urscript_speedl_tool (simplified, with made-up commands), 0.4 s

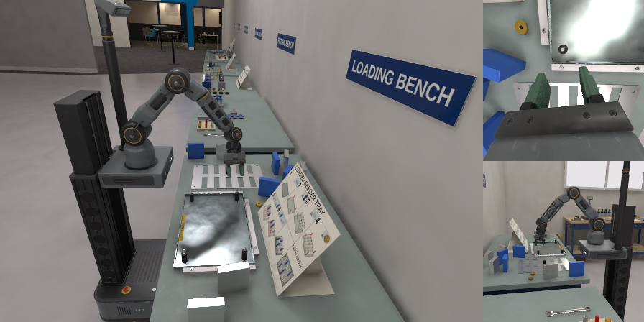R 0 654 1087, 10 93 -35, -96 0 -26, 50. Base. Camera 779, 2 47 88, 100 -4 0

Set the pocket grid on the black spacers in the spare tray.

speedl(in_tool([-0.276, -0.013, -0.044, 0.00, -0.75, 0.00]), a=5)
rq_move(119)
set_base([0.000, 0.000, 0.000])
